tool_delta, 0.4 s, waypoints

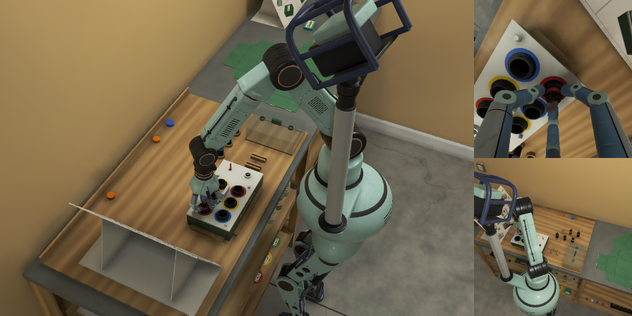R -81 1353 1078, -1 100 0, -97 -1 24, 30, tips 0 -23 146, 20 12 147, -20 12 146. Base. Camera 2313, 1 72 69, 100 -2 0

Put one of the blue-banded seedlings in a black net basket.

R498501465500500500501t500500500i500500500m501500500 B500500500
